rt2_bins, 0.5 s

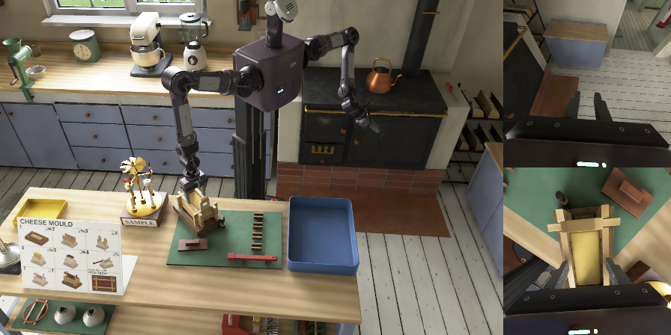R 94 -522 135, 2 -1 -100, -10 -100 0, 70. L 410 447 179, 57 50 -65, 65 -76 -1, 26. Base. Camera 1194 -1201 1409, -55 51 -66, 70 72 -2

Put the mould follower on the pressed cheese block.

0 132 124 155 128 127 137 93 128 128 128 128 128 128 196 128 128 128
